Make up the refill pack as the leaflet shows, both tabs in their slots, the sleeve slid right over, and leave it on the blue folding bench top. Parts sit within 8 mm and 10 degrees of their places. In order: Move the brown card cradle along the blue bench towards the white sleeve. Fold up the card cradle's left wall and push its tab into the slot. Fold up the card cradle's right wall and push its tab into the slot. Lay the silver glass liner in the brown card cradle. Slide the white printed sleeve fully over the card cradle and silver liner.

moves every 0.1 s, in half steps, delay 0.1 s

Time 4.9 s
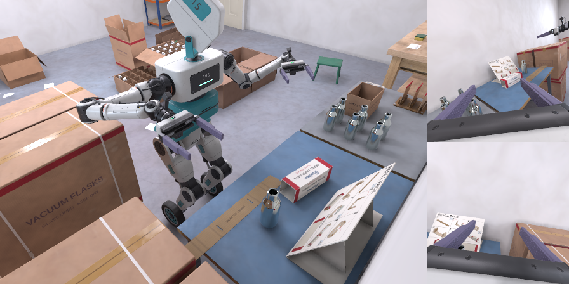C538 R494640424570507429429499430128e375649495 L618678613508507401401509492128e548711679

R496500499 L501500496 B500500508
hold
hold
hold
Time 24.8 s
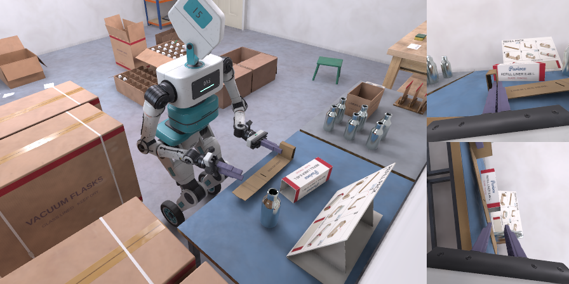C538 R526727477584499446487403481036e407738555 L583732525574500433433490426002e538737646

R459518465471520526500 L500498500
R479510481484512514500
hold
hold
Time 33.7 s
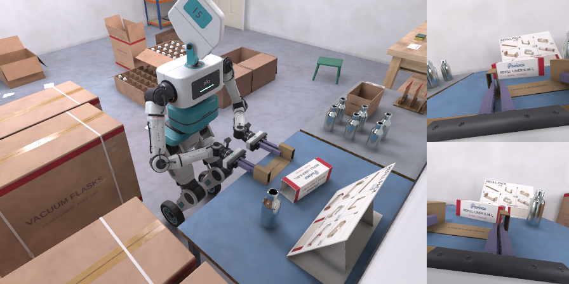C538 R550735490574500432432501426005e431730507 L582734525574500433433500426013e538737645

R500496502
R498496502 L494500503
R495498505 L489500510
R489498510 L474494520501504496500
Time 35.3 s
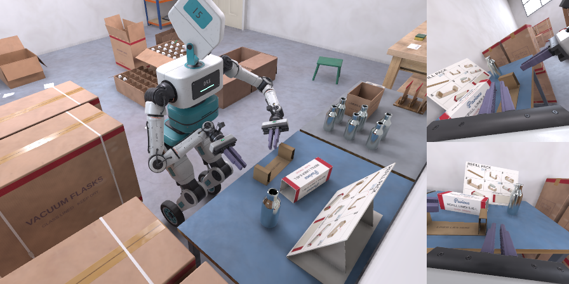C538 R529724488556530423419499441013e429731507 L566716511469515406413535534013e578703649

R469474450513518508540 L508510455552542485540
R473474447513518506540 L505506463556534482540
R475476449513516504540 L506502471558526480540
R476476453510512503540 L509496479554516479540
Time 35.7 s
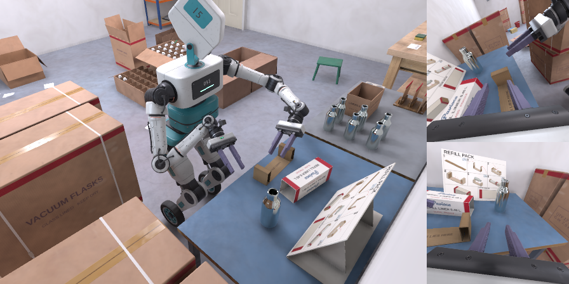C538 R523719479544541420413499451042e435729505 L567717501446546429431525568053e584685618

R478478456506508501540 L508494485546508482540
R483480466504506501540 L505496491534504485527
R489488477504504499540 L503498494523500491500
R494494489 L504498497511500494500
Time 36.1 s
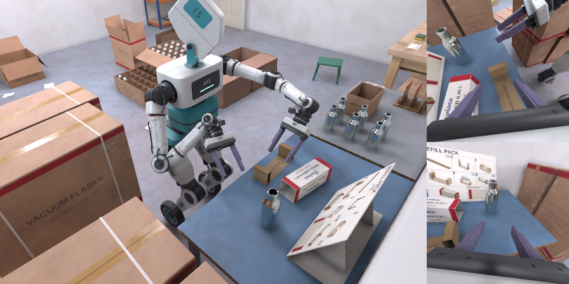C538 R518714468537548420409500458087e437726501 L569716497448576461443503582099e575669593

R497498496 L502500500504500497500
hold
hold
R500500500
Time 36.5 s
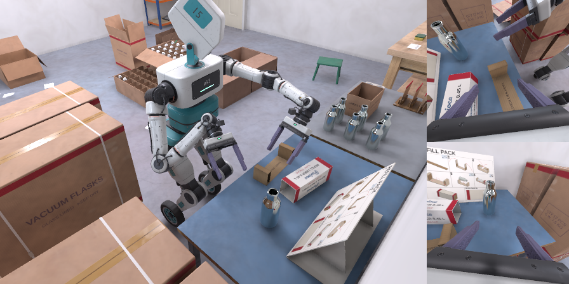C538 R517713467536549421409501459105e436725500 L569716496450579465443500582112e572666589

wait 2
B503500500
B514500500
B529500500
B543500500
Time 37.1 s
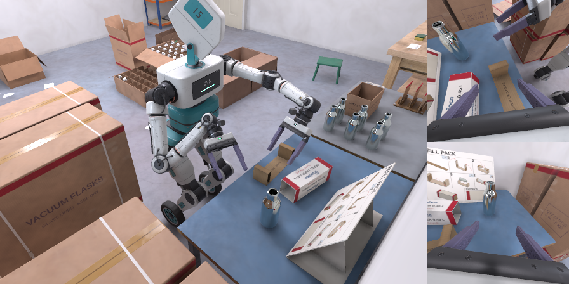C538 R517712466536549420409501459105e438725499 L570716496450579465443500582112e574667587

L502502498 B552500499
B554500499
B550500500
B542500500
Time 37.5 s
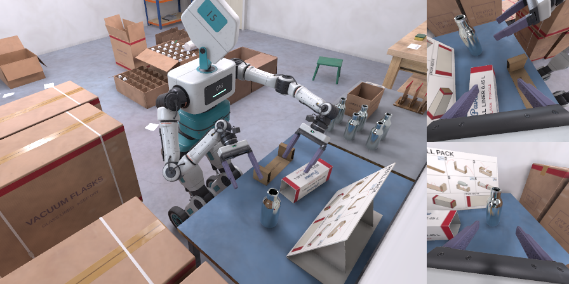C538 R534713451536549420409501459105e453725484 L587716480450579465443500582112e590666573

B529500500
B513500500
hold
hold
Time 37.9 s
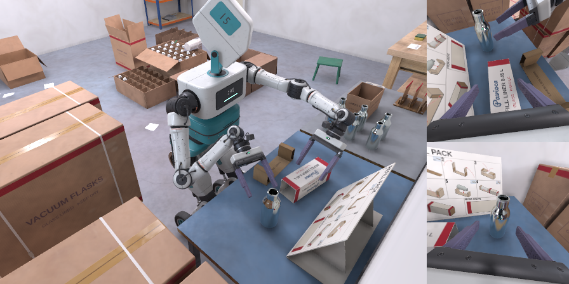C538 R545713441536549421409501459105e464725475 L597717471449579465443500582112e600666563

hold
hold
hold
hold
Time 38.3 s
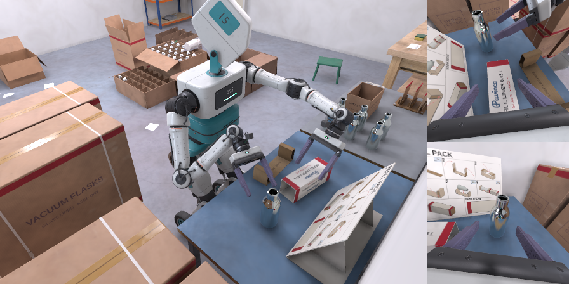C538 R544713442536549420409501459105e463725476 L596716472450579465443500582112e599666564

R508504481 L494516501
R515510462 L490534501
R521518447502500502500 L486552500
R524524438 L484560500
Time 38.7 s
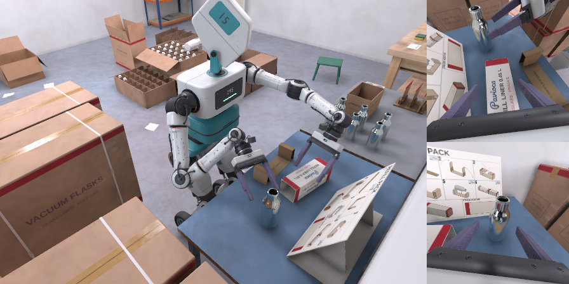C538 R546714436536549421409501459105e463725475 L595721472450579465443500582112e600668565

R523530445 L486558498
R518530455 L489550495
R514524470 L493536495
R508516483500500500495 L496522497500500500495
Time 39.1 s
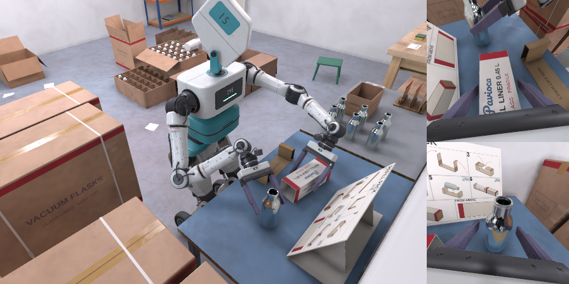C538 R551721425535550421409500460105e462723473 L592733471449579465443500582112e600675565

R503506494 L500510498
R502500498
L500500500
R500500500500500500495 L500500500500500500495
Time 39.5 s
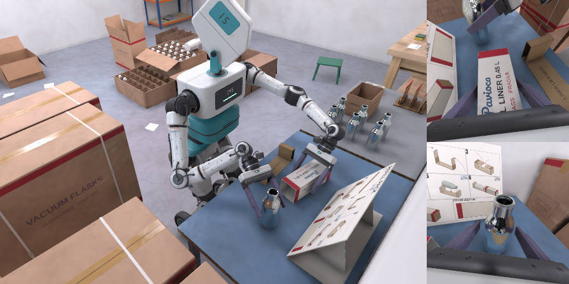C538 R552722423535550421409500459100e462723473 L592735471449579465443500582107e599677564

hold
R500500500500500500495 L500500500500500500495
hold
R500500500500500500495 L500500500500500500495
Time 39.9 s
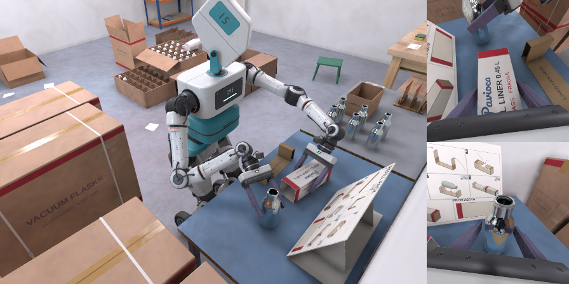C538 R552722423535550421409500460090e462723473 L592735471449579465443500582097e599677565

hold
R500500500500500500495 L500500500500500500495
hold
R500500500500500500495 L500500500500500500495
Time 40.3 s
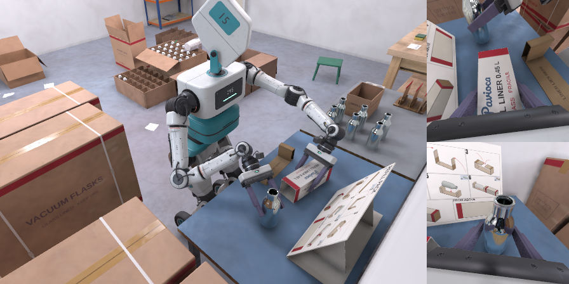C538 R552722423535550421409500459080e462723473 L592735471449579465443500582087e599677565

hold
R500500500500500500495 L500500500500500500495
hold
R500500500500500500495 L500500500500500500495
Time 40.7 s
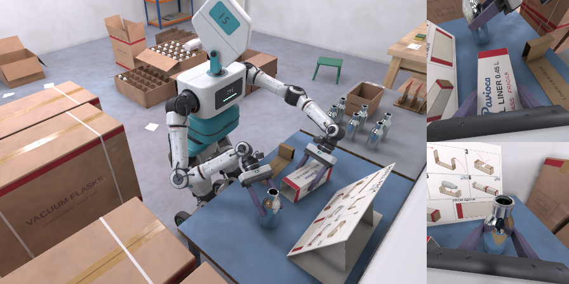C538 R552722423535550421409500460070e462723473 L592735471449579465443500582080e599677565

hold
R500498500500500500495 L500498500
R500490500 L500490500
R500480502502498500500 L500480502500498500500
R503468506514492496500 L508468513498494500504
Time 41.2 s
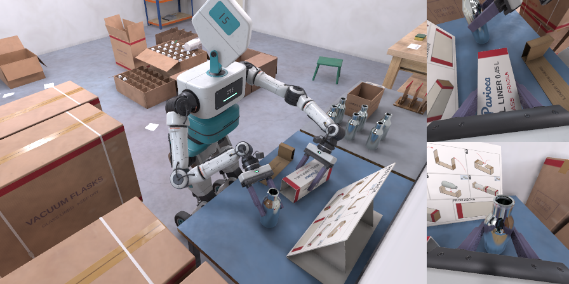C538 R552721423535550421409500460069e462723472 L592735471449579465443500582080e599676565

R506460511529488490500e515488488 L520464528496490501500
R512464527546484484504e523492493 L535468550494488501500
R518472544558480478500 L546476571494488499500
R524476559561480476500 L553482582496490499500
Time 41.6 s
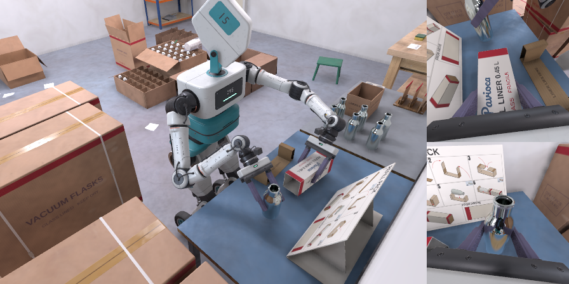C538 R553714426546563437413516453069e465721470 L596728477453578459437502578080e607674577

R528480571563486475500 L555488583498490498500
R529482583564492477500e533494502 L555492583500492498500
R530482589566498481500e515486490 L555494583500492498500
R528482593567506489500e512480482 L553494584502492498500
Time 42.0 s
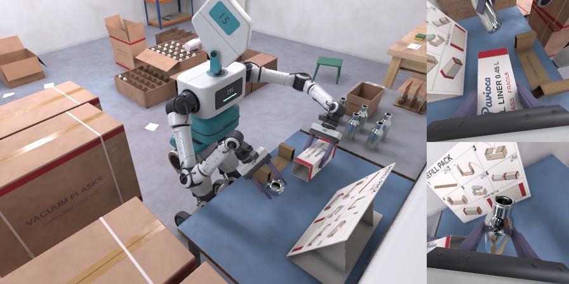C538 R559710442564574477425553461069e472720471 L608725495458578453431506572080e615674599

R527484599568512497500e514478482 L552496586502492498500
R526492605564520510500e520474481 L548498588500492498500
R520500608559526520500e526470480 L538502592502494498500
R516508609554532529500e530466482 L523508596504494499500
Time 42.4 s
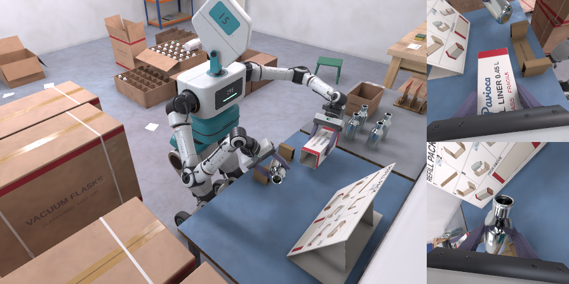C538 R564707460567574506426567495069e476715467 L619724511463579451427507568080e617673618

R514514607551534536500e534464483 L503514596
R514520607547536538500e539464487 L480520593503500504500
R512522605544536541500e539466491 L461524586505502505500
R510520593537534537500e536468495 L451524573505504507500
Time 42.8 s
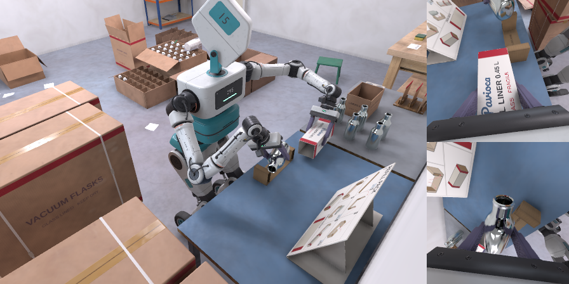C538 R569709487549583525417536542069e483707464 L621727535465579450424507565080e613672637

R508516578530530532500e530472498 L451520559505504509500
R505512554523522523500e520482499 L463516541503504508500
R504508532514512514500e512490498 L479510523503504504500
R502504514507506507500 L489504510
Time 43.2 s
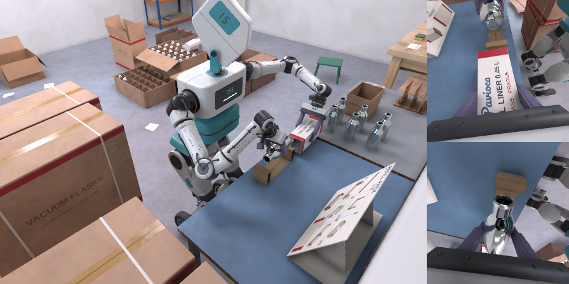C538 R570713504536587535423506564069e490701463 L612731548460579453425501566080e608671649

hold
hold
hold
hold
R498508500495498505500e503488496 L498502498
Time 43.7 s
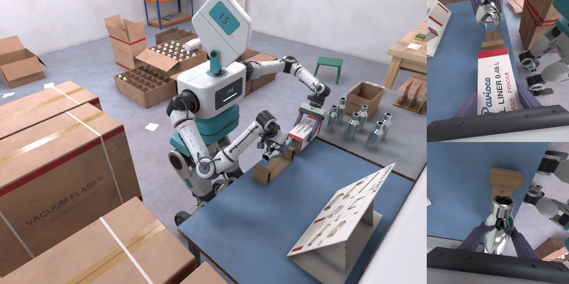C538 R571714506533587537426499567069e491701463 L610732550459579455426500567080e608672649

R498516498489498510500e509480493 L496504499500498500500
R500520498491500507500e505484493 L492506497500496500500
R500522502494500503500e497494494 L490504497500496500500
R503524504500500498500e490506497 L490504497500496500500
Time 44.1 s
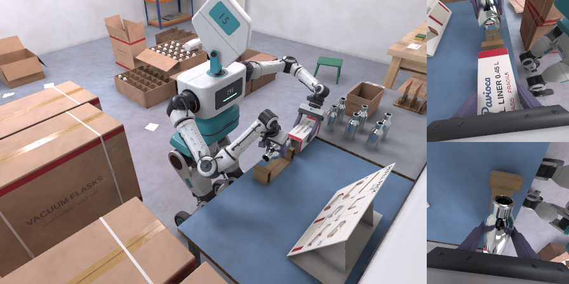C538 R570717506529590533426499567069e493698462 L609732549459579454425500566080e608672650

R504528503504500497500 L489506495500496500500
R504532503505500495500 L489508495500496500500
R502534502505500495500 L490506497500496500500
R498538500505500495500 L492504497500496500500
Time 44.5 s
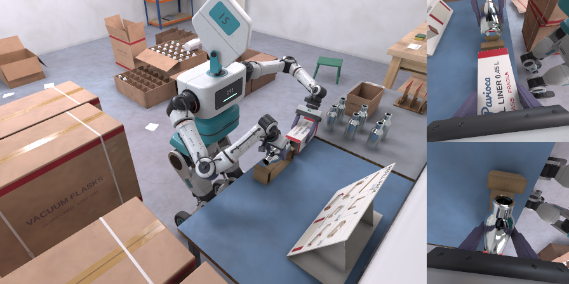C538 R571722507530589534425500567069e490701462 L607733548461579453423500564080e607672650

R498542498505500495500 L494504497
R497540496 L494504497500498500500
R497534496502502498500 L494504497
R498524498 L496504499500498500500
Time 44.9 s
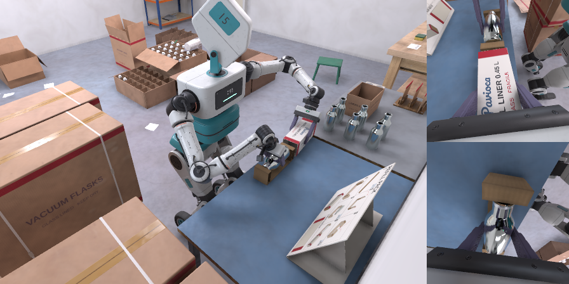C538 R571731507533587537425500567069e484707463 L605734548462579452422500562080e607672651

R498516500 L498502498
R500510500 L498500498
R500506500 L498500498
hold
